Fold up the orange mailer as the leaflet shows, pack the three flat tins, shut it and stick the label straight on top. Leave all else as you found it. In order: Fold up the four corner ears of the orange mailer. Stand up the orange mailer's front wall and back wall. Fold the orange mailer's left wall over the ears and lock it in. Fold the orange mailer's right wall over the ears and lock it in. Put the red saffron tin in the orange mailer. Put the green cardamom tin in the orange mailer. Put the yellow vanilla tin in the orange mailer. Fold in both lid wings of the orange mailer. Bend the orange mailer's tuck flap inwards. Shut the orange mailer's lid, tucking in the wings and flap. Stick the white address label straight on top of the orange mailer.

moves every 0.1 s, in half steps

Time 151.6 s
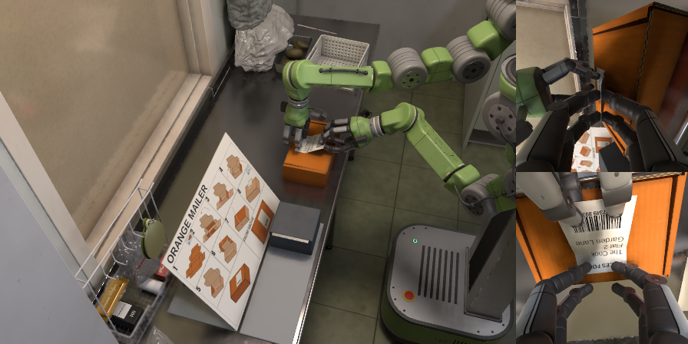C549 R518780525498600501462500407028t519478646i518521646m482522647r482478647e595724534 L540775518411544513542589484000t518506647i518491646m482492646r482507646e635757444

Ri500502501r500499500 L502494501t500501499i500497500m500498499r500502499
Rt500501501 L502494501t500502499i500496500m500497500r500502499
Lt500511499i500491500m500491500r500509499
Lt500512500i500493501m500493501r500510500
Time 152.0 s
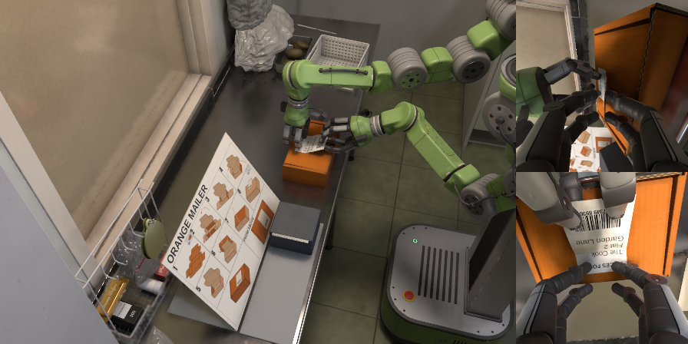C549 R518780525498600501462500407028t519478646i518522646m482522647r482478647e595724534 L540775518411544513542589484012t518514646i518485645m482487646r482514646e635756444

L503496499t500511500i500496501r500510500
Rr500501500 Li500500501r500506500
Ri500502502 L503498499t501505499i500498500m500496500r500506500
Rt499500501 L510500496i500498500
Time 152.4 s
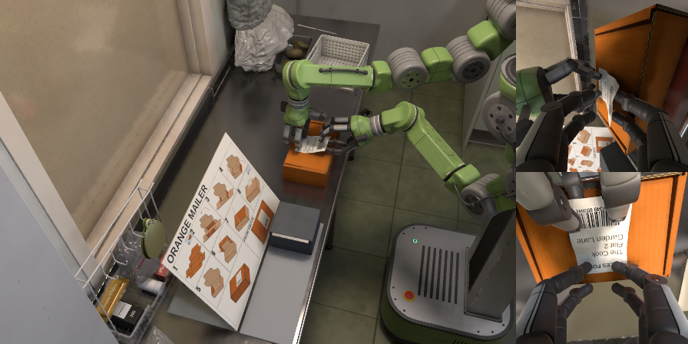C549 R518780525498600501462500407028t519478647i518522646m482522647r482478647e595724534 L540775518411544513542589484024t518523647i518482646m482483647r482522646e635756444

L520500493t501501499
L529500492t500496499i500505499m500506499r500496499
L534500490t500491498i500511497m500512497r500489497
Rt499498501 L534500490t500487496i500516494m500517494r500484494
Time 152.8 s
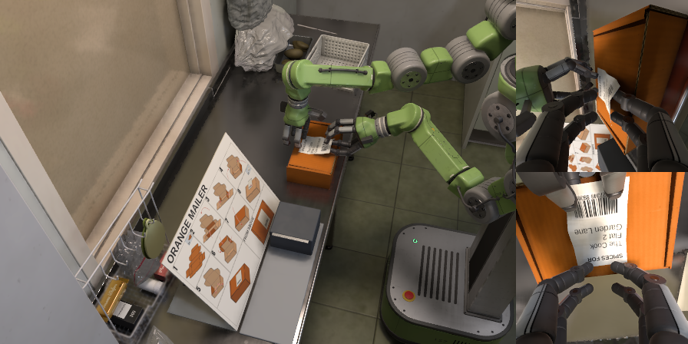C549 R518780525498600501462500407024t518480646i518520646m482522647r482478647e595724534 L544775516411544513542589484016t519520646i518488645m482489645r482519646e636756441

Ri500504502 L530500491
Rt500496501i500505502 L517500494t500494499i500506499m500506499r500493498
Rt500496501 Lt500500501i500499502m500499502r500501502
Ri500506502 L499500502t500503502i500495503m500496503r500504503
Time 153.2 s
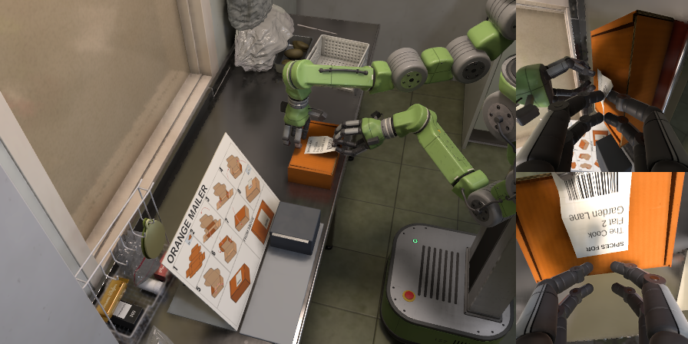C549 R518780525497600500462499407024t518480646i518520646m482522647r482478647e595724534 L548775515411544514542589484002t519513644i518495643m482495643r482511644e637756439

Rt500495501 Lt500502501i500497502m500498502r500502502
Ri500507502 Li500497502m500498501r500502501
Lt500501501m500498501r500502501
Rt500494502i500508502 L499500502i500498501
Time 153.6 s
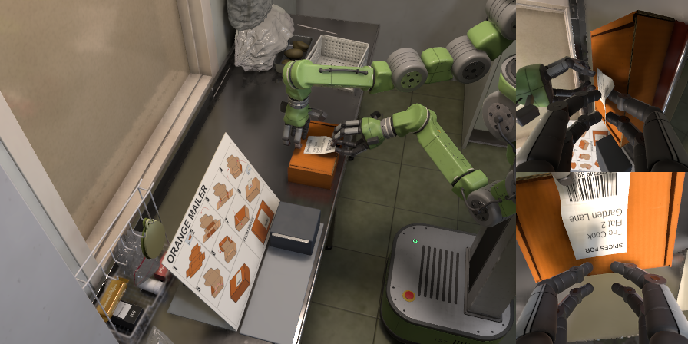C549 R518780525497600500462499407024t518480646i518520646m482522647r482478647e595724534 L547775515411544513542589484008t519515645i518491645m482493645r482513645e637756439

L500502504m500498501
Ri500508503 L500502504
Rt500493502i500509503
Lr500501500
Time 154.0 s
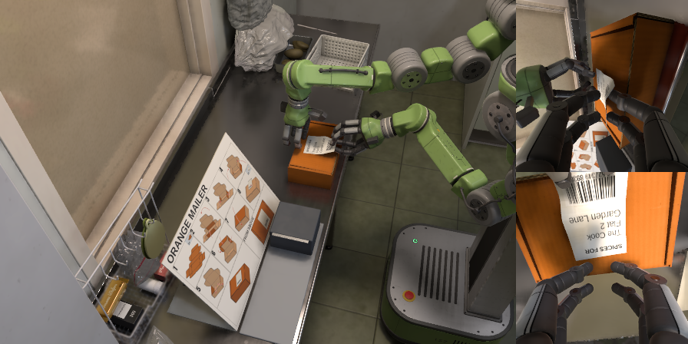C549 R518780525497600500462499407024t518480646i518520646m482522647r482478647e595724534 L547775516411544513542589484009t519516646i518490646m482491646r482515646e637756439

Rt501492503 Lt500501500
R506508502i500510503 L499496502
R506486500t501491503 L497490501
R512472496502498501500i500509503 L493486501m500499500
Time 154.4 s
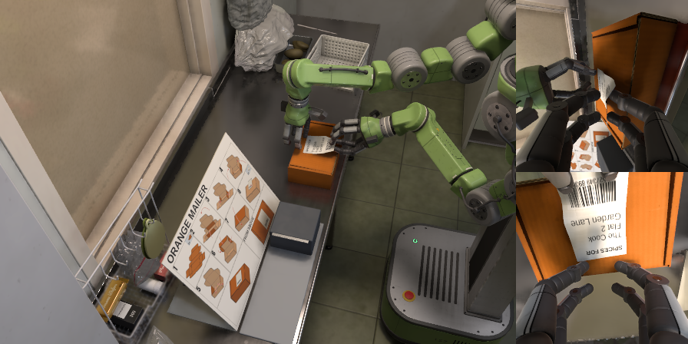C549 R518778525498600501462500407039t519473649i518528648m482522647r482478647e596723534 L546774516411544513542589484010t519517646i518490646m482491646r482515646e637756440

R521470491501492503500t500500499i500501500 L488490504500502500500
R531480489501486503500t499505498i500494498 L487498505500504500500
R534486490501484503500t499506498i500493498 L492508503
R527488492500486500500 L497512501
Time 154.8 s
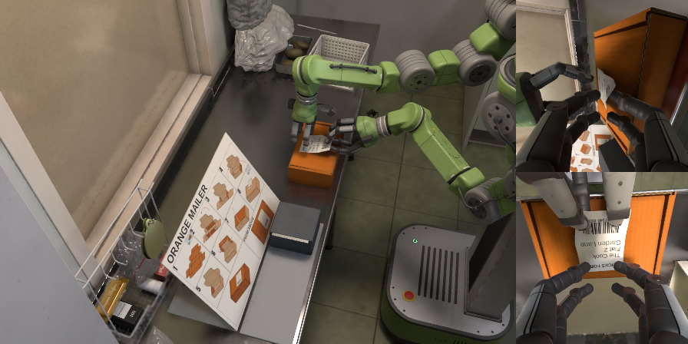C549 R523774523496600501470500405033t518476647i518525647m482522647r482478647e601725533 L544774517412545515542589483010t519517646i518490646m482490646r482515646e637756441

R515494495500492500500i500497499 L499508502
hold
hold
hold
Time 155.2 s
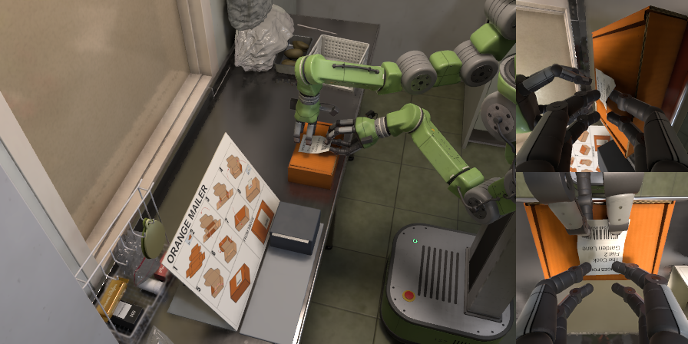C549 R524774522496600501473500404028t518478646i518522646m482522647r482478647e602726533 L544775517412545515542589483010t519517646i518490646m482490646r482515646e637756441

Li500499501
hold
R504500502 L504498500
hold
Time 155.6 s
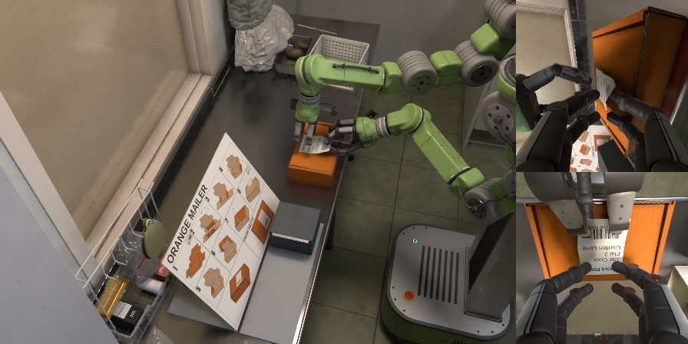C549 R525774522496600501473500404028t518478646i518522646m482522647r482478647e602726533 L544775517412545515542589483011t519517646i518489646m482490646r482515646e637756441

hold
hold
R509510499 L501498498500504500500
R514522497
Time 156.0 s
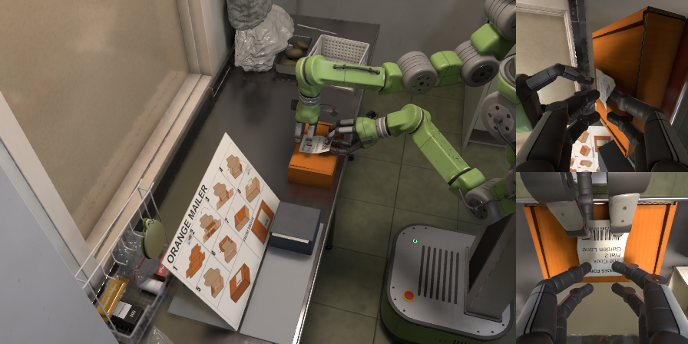C549 R525775522496600501473500404028t518478646i518522646m482522647r482478647e603726533 L544775517412545516542589483012t519517646i518489646m482490646r482515646e637756440

R514530497 L501498498499504502500
R507528499
R504530500
R502528501
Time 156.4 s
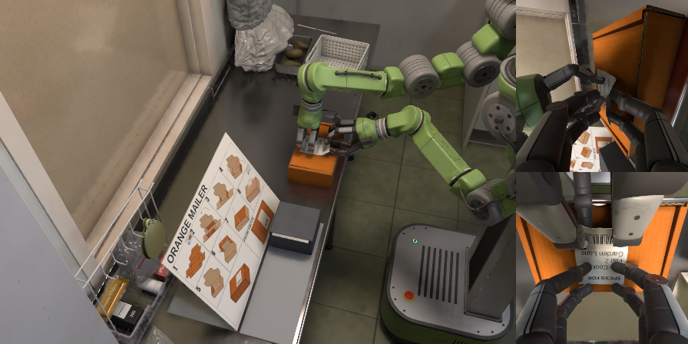C549 R526780522495600501473500404027t518478646i518521646m482522647r482478647e604729533 L544775517412544517541589482012t519517646i518489646m482490646r482517646e637756440

R504528502i500501501r500499500 Lr500499500
Re499518502 Lt500501500i500497500m500497501r500501500
Rt500501500i500498500m500496499r500504499 Lt500503500i500492500m500490501r500503500
Rt500504499i500493499m500491498r500509498 Li500492500
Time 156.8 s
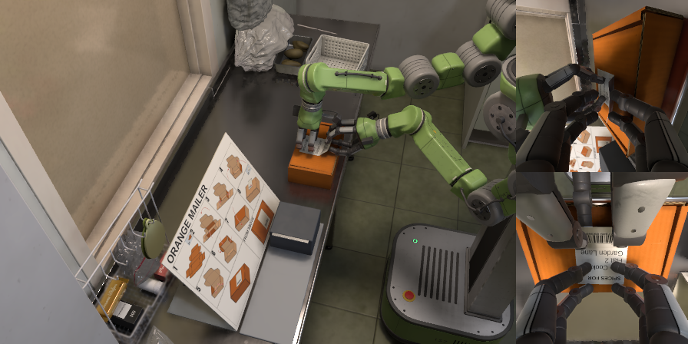C549 R526780522495600501473500404027t518478646i518521645m482521646r482479646e604730533 L544775517412544517541589482018t519519646i518485646m482485647r482518646e637756440

Rt500508498i500488497m500485496r500514496
Rt500509498i500487497m500487496r500512496
Ri500492498m500494498r500506498 L497500501
Rt500501501i500502501m500503501r500497501 L496502500
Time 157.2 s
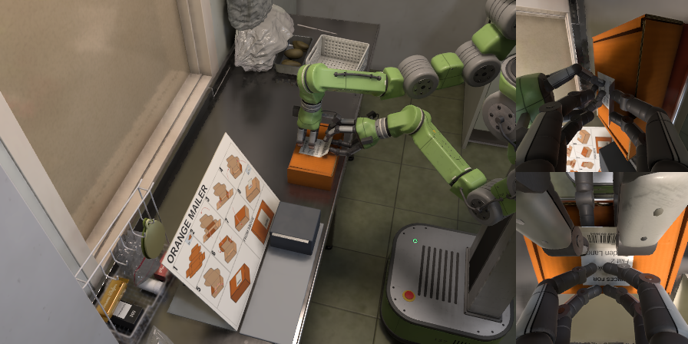C549 R526781522496600502474501404007t518486642i518509642m482508642r482492642e604730533 L544775517412544517541589481023t519520646i518481647m482480647r482519646e637756440

Rt500496503i500506503m500507503r500493503 L496502500
Rt500495503i500508503m500508503r500492503
Rt500495503i500508503m500508503r500492503
Rt500495503i500508503m500508502
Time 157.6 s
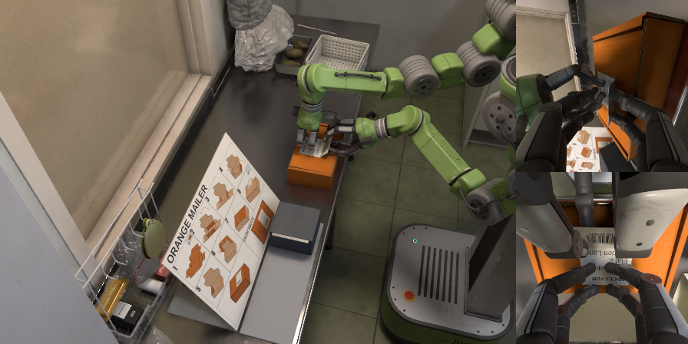C549 R526781522496600502474501404012t518484644i518512644m482513644r482487644e604730533 L543775517412544517541589482023t519520646i518481647m482480647r482519646e637756440

Rt500495503i500508503r500493502 L503500499
Rm500507502 L512498496
Rr500494502 L523498492
Ri500507502 L530498491
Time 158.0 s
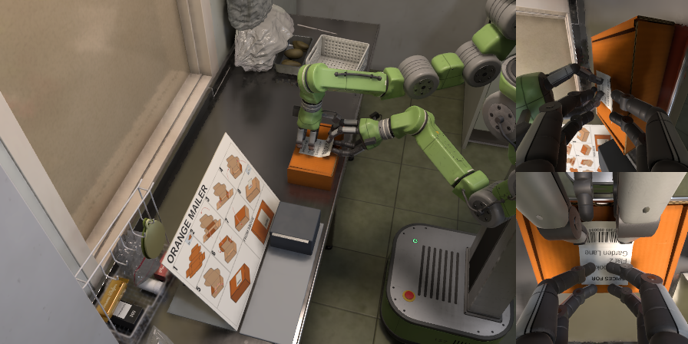C549 R526781522495600502474500404014t519484644i518514644m482516644r482485645e604730533 L547775516412544517541589482023t519520646i518481647m482480647r482519646e638756438

Rt500495502 L536500491502500501500
Rr500495502 L544502488504500502500
L545508484510502508500
L539518484517506518500
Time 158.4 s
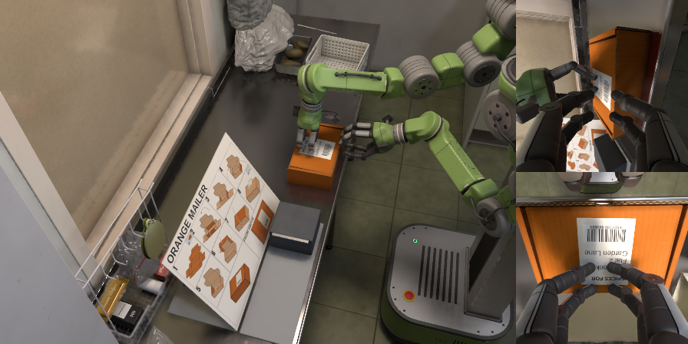C549 R526781522495600502474500404015t519484644i518515644m482516645r482484645e604730533 L556776513410539521537592486023t519520646i518481647m482480647r482519646e640755430

L529522488520510521500
L514516493
L503506499
hold
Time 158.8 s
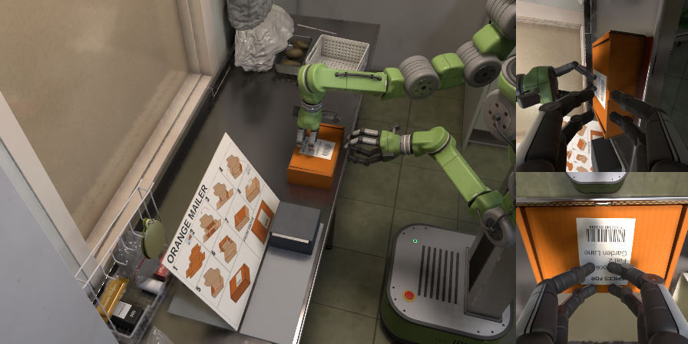C549 R526780522495600502474500404016t519483644i518515644m482516645r482484645e604730533 L559778511409531527530595491023t519520646i518481647m482480647r482519646e642755423

L499500502500500500500
Ri500506503m500505502r500495502 L497512501
R504518500t500494503i500507503m500506502r500494502 L492542503
R503516497499502497500t500493503i500509503m500507502r500492502 L487562505
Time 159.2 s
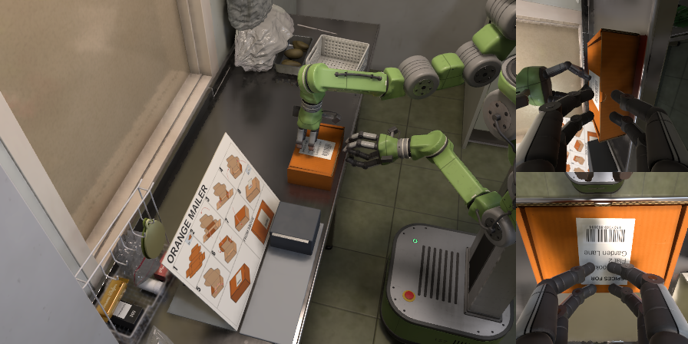C549 R526780521495600502473500404017t518482645i518515645m482518645r482483645e604730533 L558784512409531527529595491023t519520646i518481647m482480647r482519646e642756423

R503514497m500507502 L482560508
R508512497t500493502i500510502m500507502r500492502 L481542505
R522514494500502500500t500492502i500510502m500507502r500493502 L490520503
R533516492t500492502i500509502m500507502r500493502 L499504502
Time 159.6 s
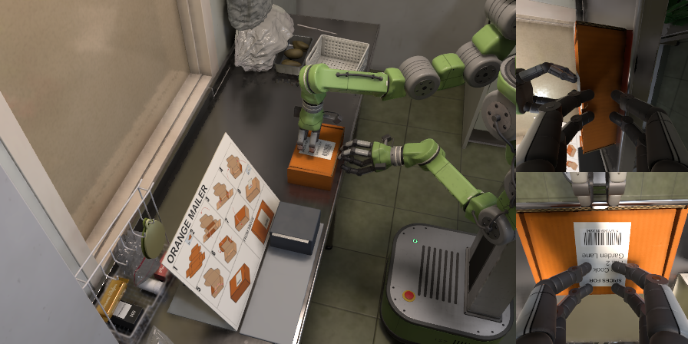C549 R528780520495600501472500404030t518477646i518523646m482523646r482477646e605730533 L555791513409531527529595491023t519520646i518481646m482481646r482519646e642758426

R540518492i500507502m500506501r500494501
R540518492i500506502m500505501
R538520492t500496501
R538520492t501497501i500504501m500502500
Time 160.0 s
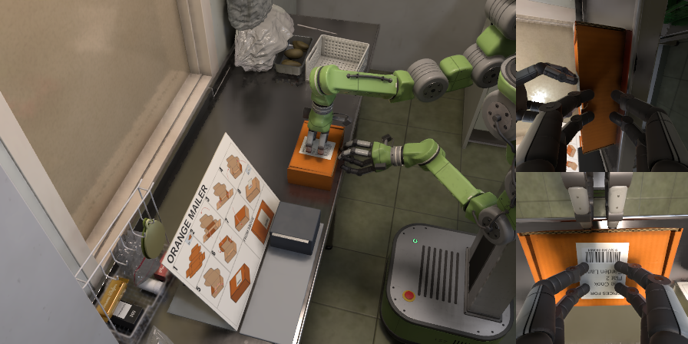C549 R534780518495600501472500404036t518474647i518526646m482527647r482473647e611733533 L555791513409531527530595491023t519520646i518481646m482481646r482519646e642758426

R540520492t500504499i500495499m500493498r500507498
R535520493t500509497i500488497m500486496r500513496
R523520496t500512497i500484496m500483495r500517495 Lm500498500
R512516498r500512497
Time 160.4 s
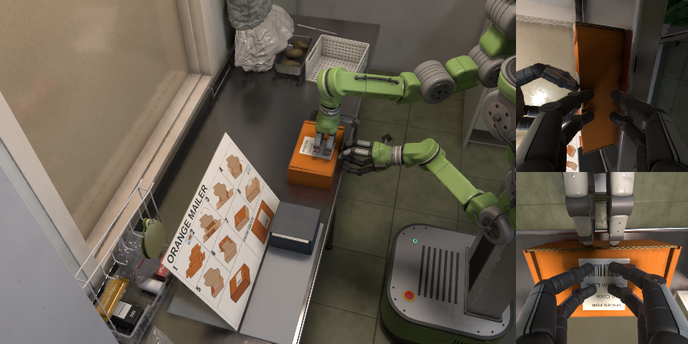C549 R539781517496600502472501404016t518482644i518514643m482513643r482486643e615734533 L555791513409531527530595491023t519520646i518481646m482481646r482519646e642758427

Rt501503501i500496500m500497500r500503500
Rt501493503i500511503m500511504r500489504 Lm500498501
R503506497t501488504i500515504m500515504r500485504
R503490497t500484504i500516503m500515503r500486503
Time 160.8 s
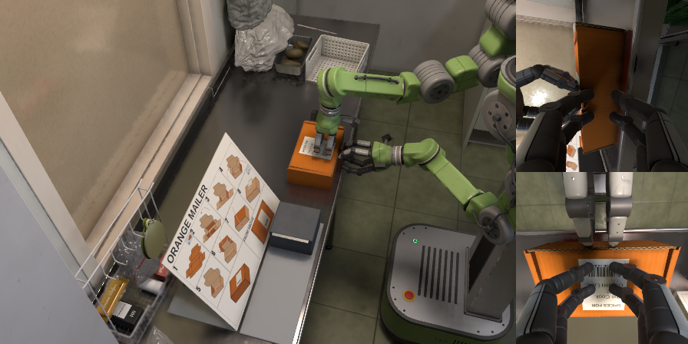C549 R540781517496600502472500404026t519478646i518520645m482520645r482479646e615734533 L555791513409531527530595491023t519520646i518481646m482481646r482519646e642758426

R504480500t500485503i500514502m500513502r500488502
Rt500492501i500508501m500507501r500494501 L500500500
R502496501t500501499i500501500m500502500r500498500
R502512501t500505499i500498500m500499500
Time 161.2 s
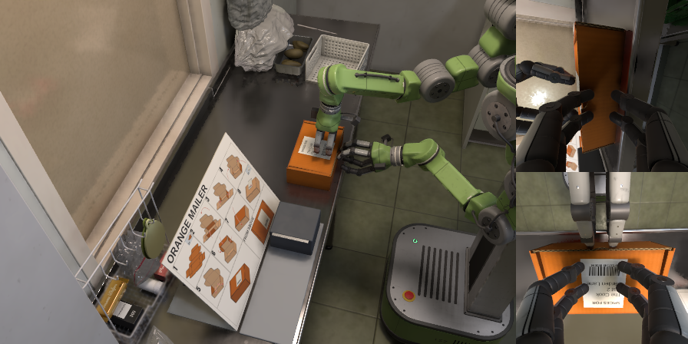C549 R540779517496600501472500404045t519468647i518530647m482529647r482471647e616733533 L554791513409531527530595491023t519520646i518481646m482480647r482519646e642758426

R502522501r500501500 Lm500500501
R502526501 Lm500501499
R504528502 Lm500501499
Rr500501500
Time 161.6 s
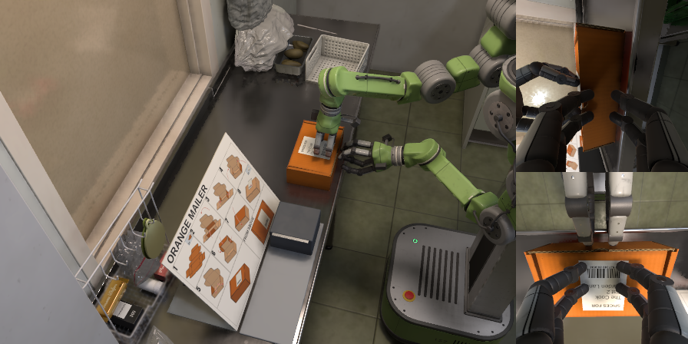C549 R539781517495600501472500404042t519471646i518529646m482528647r482471647e616734533 L555791513409531527529595491023t519520646i518481646m482480646r482519646e642758427

Ri500500501
Ri500499500m500498500r500502500
R504528502
R502518501
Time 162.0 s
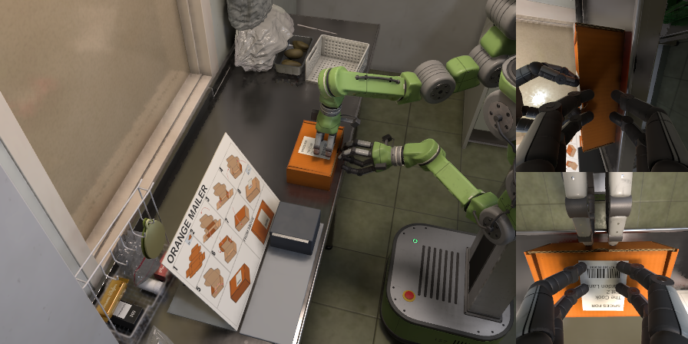C549 R539781517495600501472500404042t519471646i518529646m482528646r482471646e616734533 L555791513409531527529595491023t519520646i518481646m482480646r482519646e642758427

R496492500
R481474505
R454472512i500500501m500501500r500499500
R444488516m500501500r500499500
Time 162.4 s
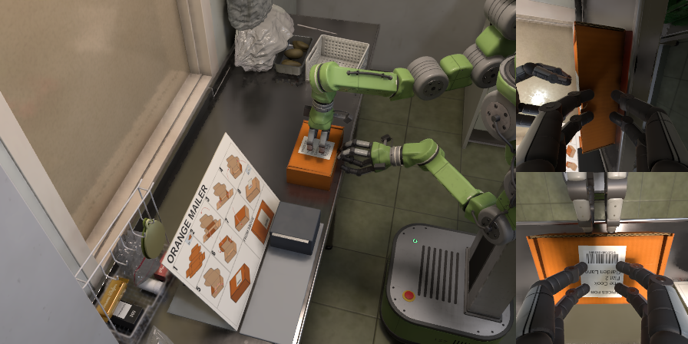C549 R533777518497600501472500404040t519472647i518528646m482527646r482472646e611730532 L554791513409531527530595491023t519520646i518481646m482480646r482519646e642758427

R458504513
R482506508
hold
hold
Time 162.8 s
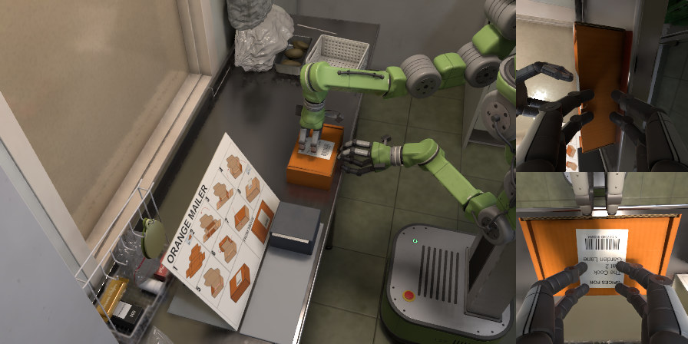C549 R529778520496600501472500404040t519472647i518528647m482528647r482472646e606729533 L554791513409531527530595491023t519520646i518481646m482480646r482519646e642758426

hold
R496502505 L504498502
R489510506 L506498502
R491520505
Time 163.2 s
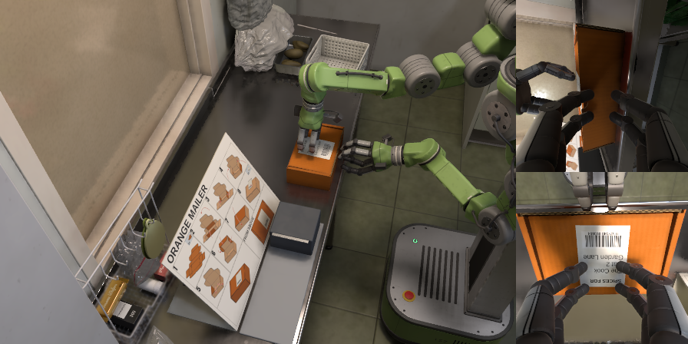C549 R527780520496600501472500404040t519472647i518528647m482528647r482472646e605729533 L555791513409531527530595491023t519520646i518481646m482480646r482519646e642758426

R499528502
R504524502
hold
hold
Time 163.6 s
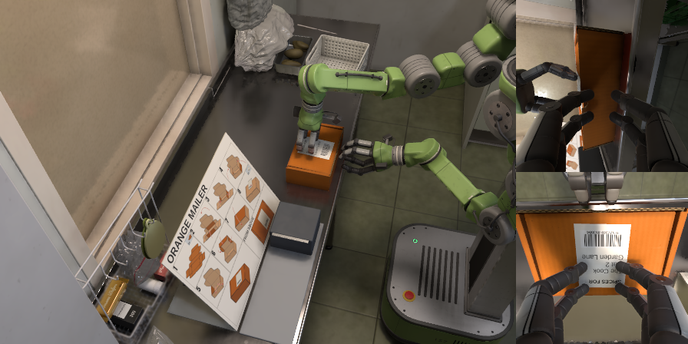C549 R527780520495600501472500404040t519472646i518528646m482527646r482472646e604729533 L556791513409531527529595491023t519520646i518481646m482480646r482519646e642758426

R506494502t500497501i500504501m500505501r500497501 L521492485t500503500i500496500m500496500r500504500
R511466505t500490501i500511501m500512501r500490501 L543478468t500509500i500490500m500491500r500509500
R528444520500500504500t500489500i500512500m500512500r500489500 L544458445t500514500i500485500m500486500r500514500
R551440538501500507500t500493500i500507500m500507500r500493500 L534442427t500515500i500485500m500485500r500515500
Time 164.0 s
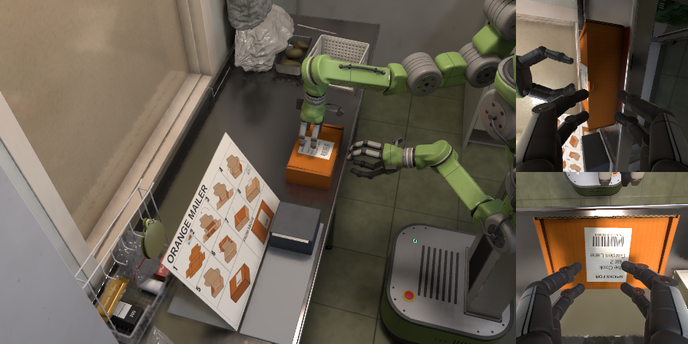C549 R530773523494600501472500404059t518462647i518537647m482538647r482463647e607728534 L562785504409531527530595491045t519531646i518470647m482470646r482530646e643755417

R572448555503500510500t500498499m500502499 L528434421
R581456565504500512500 L524434419i500494500
R583464573504500510500 L520434420
R580466574504500510500 L518438425
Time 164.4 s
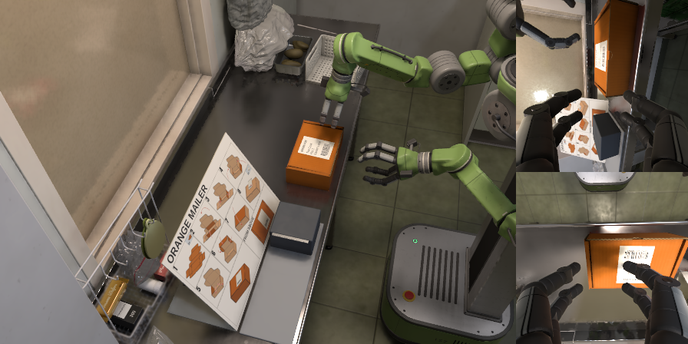C549 R546764537485599504472500404061t518462646i518538647m482538646r482462647e624731539 L567771487409531527530595491059t519538646i518462647m482462646r482537646e651743401

R580464574503500510500 L511460453
R577466566503500508500 L505486483
R549478544e537518509 Le502528496
R519494516502500501500 Le501528498
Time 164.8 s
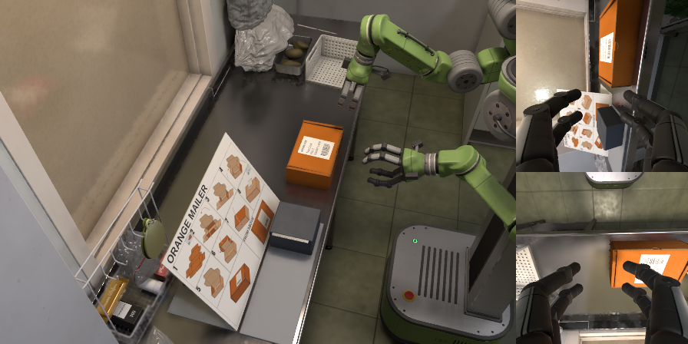C549 R559758547479598505472499404061t518462646i518538647m482538646r482462647e639734543 L568768483409531527530595491060t519538646i518462647m482462646r482537646e655740395

Le503528499
Le503528499
L500500500
R504498502
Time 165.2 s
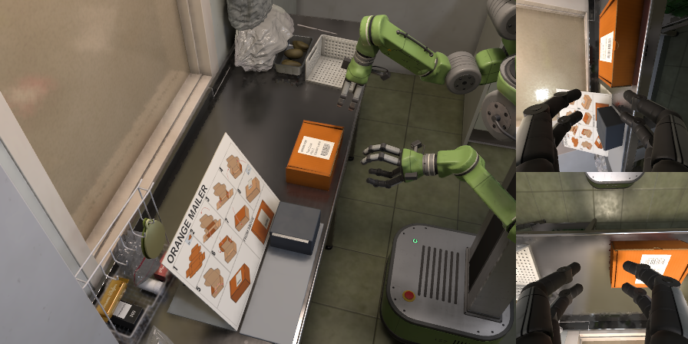C549 R559758548480598506472500404061t518462646i518538647m482538646r482462647e639735543 L567768483409531527530595491060t519538646i518462647m482462646r482537646e655741396

hold
hold
hold
hold
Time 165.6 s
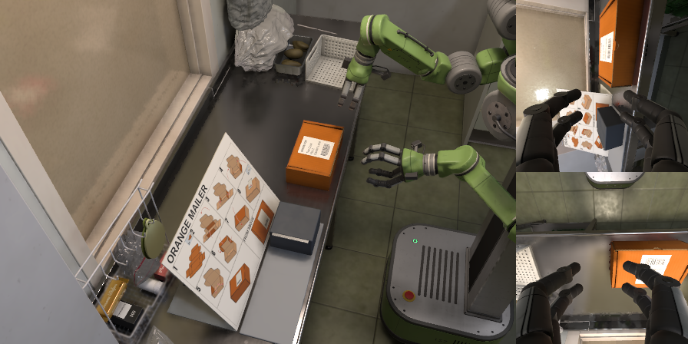C549 R559758548480598506472500404061t518462646i518538647m482538646r482462647e639735543 L568768483409531527530595491060t519538646i518462647m482462646r482537646e655741396

hold
hold
hold
hold
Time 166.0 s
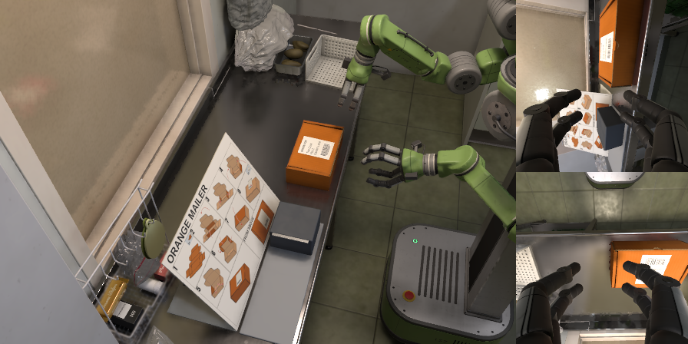C549 R559758548480598506472500404061t518462646i518538647m482538646r482462647e639735543 L568768483409531527530595491060t519538646i518462647m482462646r482537646e655741396

done
